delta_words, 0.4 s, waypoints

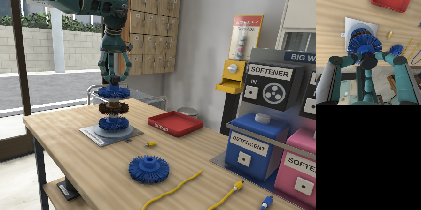R -150 148 777, 10 97 -22, 41 -24 -88, 41, tips 0 -27 152, 25 14 152, -27 15 152. Base. Camera 366, 2 30 95, 100 -7 0

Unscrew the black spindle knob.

R up 1 near 1 ccw 53 close 15t500520491i473485486m529484485 B500500500
